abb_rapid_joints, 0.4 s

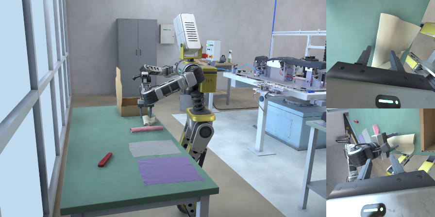R joints 40 72 -39 127 -61 60 -139, 336 -134 211, 1 82 -58, -1 -58 -82, 50. L joints 66 11 -88 103 67 -93 1, 337 -26 36, 0 0 -100, -100 -1 0, 52. Torso joints 453. Base. Camera 424 1893 580, -10 -96 -25, -99 10 2
T_ROB_R: MoveAbsJ [39.9,72.0,-39.4,127.0,-60.8,59.7,-139.3], vmax, fine, tool0;
T_ROB_R: g_MoveTo 50.1;
T_ROB_L: MoveAbsJ [66.4,11.4,-87.8,103.2,66.6,-92.8,1.1], vmax, fine, tool0;
T_ROB_L: g_MoveTo 51.9;
Set_torso [452.5];
Set_base [0.0,0.0,0.0];

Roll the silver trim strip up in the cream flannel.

T_ROB_L: MoveAbsJ [65.0,11.4,-89.1,102.0,65.0,-91.2,0.5], vmax, fine, tool0;
